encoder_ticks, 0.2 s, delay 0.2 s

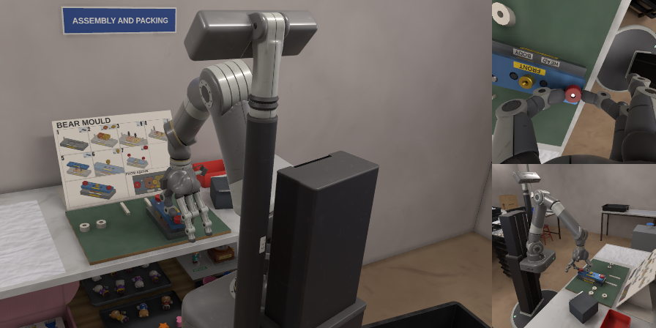R joints -51 12 -63 123 -2 61 141, 468 -48 66, 0 0 -100, -100 -3 0, 25, tips 0 -27 158, 30 101 174, 0 21 160, -30 100 174. Torso joints 596. Base. Camera -638 730 812, 67 -63 -38, -66 -75 6
1471,2189,1336,3450,2026,2737,3657,25,0,-27,158,30,101,174,0,21,160,-30,100,174,596,0,0,2048

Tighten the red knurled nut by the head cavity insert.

1552,2163,1433,3450,1983,2729,3256,37,0,-32,158,30,110,168,0,29,160,-30,110,168,596,0,0,2048
